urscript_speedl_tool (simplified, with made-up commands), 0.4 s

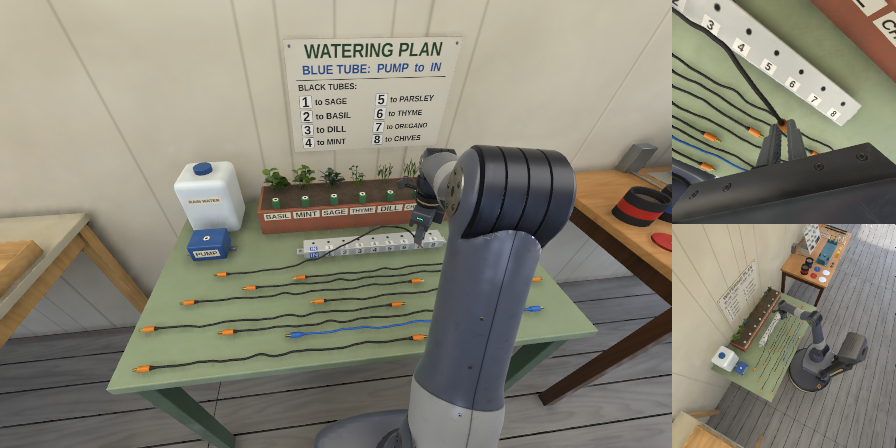R 232 516 531, 2 100 -2, 53 0 85, 11. Base. Head -6 41. Camera 609, 0 66 75, 100 0 0

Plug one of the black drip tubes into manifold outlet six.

speedl(in_tool([0.027, -0.006, -0.010, -0.05, 0.53, 0.46]), a=5)
rq_move(255)
set_base([0.000, 0.000, 0.000])
set_head([0.00, 0.00])
